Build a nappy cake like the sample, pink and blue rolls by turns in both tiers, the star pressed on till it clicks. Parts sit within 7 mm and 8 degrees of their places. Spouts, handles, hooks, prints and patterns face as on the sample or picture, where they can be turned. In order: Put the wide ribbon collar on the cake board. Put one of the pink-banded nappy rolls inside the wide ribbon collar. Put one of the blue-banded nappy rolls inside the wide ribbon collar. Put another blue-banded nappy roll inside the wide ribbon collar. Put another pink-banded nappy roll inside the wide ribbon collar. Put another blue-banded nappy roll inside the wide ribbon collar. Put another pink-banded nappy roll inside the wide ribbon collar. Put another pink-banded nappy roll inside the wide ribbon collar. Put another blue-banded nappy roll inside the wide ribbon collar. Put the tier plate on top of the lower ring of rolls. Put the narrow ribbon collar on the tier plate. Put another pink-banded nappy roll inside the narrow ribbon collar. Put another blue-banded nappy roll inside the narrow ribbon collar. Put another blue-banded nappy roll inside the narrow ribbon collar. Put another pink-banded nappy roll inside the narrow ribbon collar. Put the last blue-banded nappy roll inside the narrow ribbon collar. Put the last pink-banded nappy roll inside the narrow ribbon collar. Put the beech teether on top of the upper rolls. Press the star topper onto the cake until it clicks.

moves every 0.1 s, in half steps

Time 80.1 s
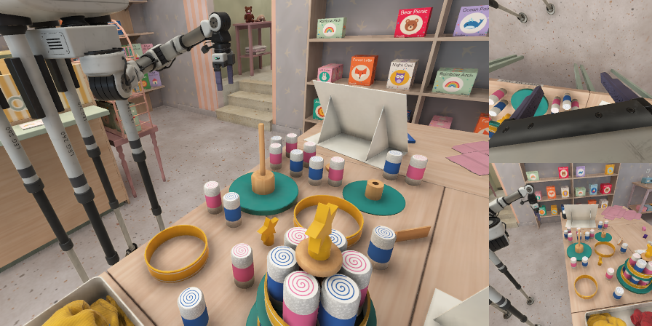C529 R476560520500600500530500596110e401531559

hold
R500494500
R500480500e500482500
R500464500e500464500
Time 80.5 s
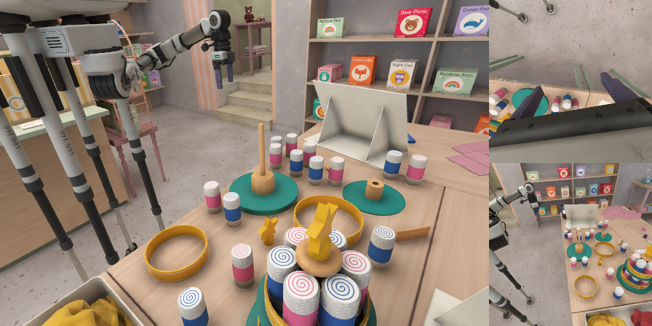C529 R476557520499600500530500595110e401529559

R500458500e500456500
R500464500e499462501
R500478500e500474500
hold
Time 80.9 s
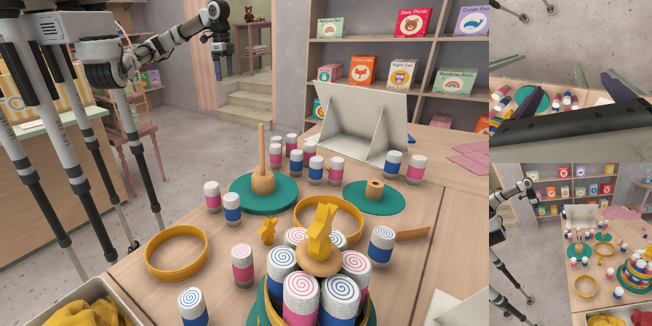C529 R476551520500600500530500596110e401521559

hold
hold
hold
hold
B501503498
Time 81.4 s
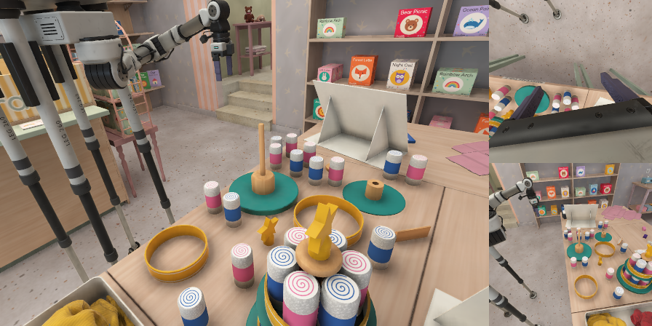C529 R476551520499600500530500596110e401521559

B504507495
B507512491
B511517488
B513523485
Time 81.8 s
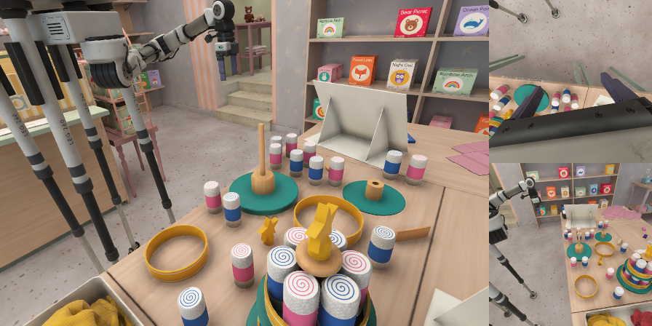C529 R482551520500600500532500595110e406521561

B516527482
B518531478
B521534476
B523537474
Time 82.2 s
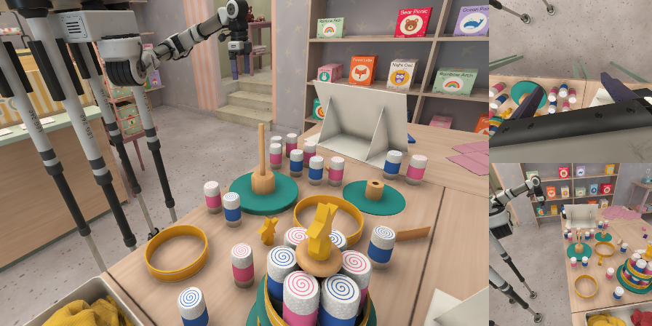C529 R493551520500600500537500593110e422521566

B524539472
B525542470
B526543469
B527544469
